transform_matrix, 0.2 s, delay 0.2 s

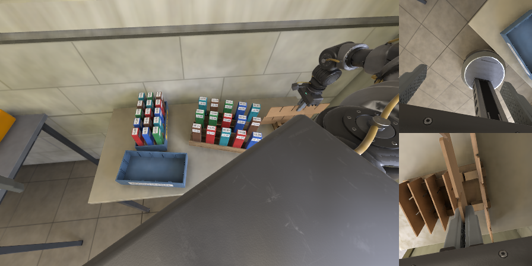R 258 -770 1015, 0 0 -100, 87 -49 0, 3. L 430 330 1237, 0 0 -100, 0 -100 0, 110. Base. Head -35 57. Camera 106 -40 1618, 44 -31 -84, -57 -82 0
right matrix: 0.494 0.869 -0.002 0.258 0.869 -0.494 -0.004 -0.770 -0.005 0.000 -1.000 1.015; gripper: 0.003
left matrix: 1.000 0.000 0.000 0.430 0.000 -1.000 0.000 0.330 0.000 0.000 -1.000 1.237; gripper: 0.110
base: 0.000 0.000 0.000
head: -0.605 1.001

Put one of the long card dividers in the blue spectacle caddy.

right matrix: 0.504 0.864 -0.004 0.301 0.864 -0.504 -0.004 -0.679 -0.005 -0.001 -1.000 1.080; gripper: 0.000
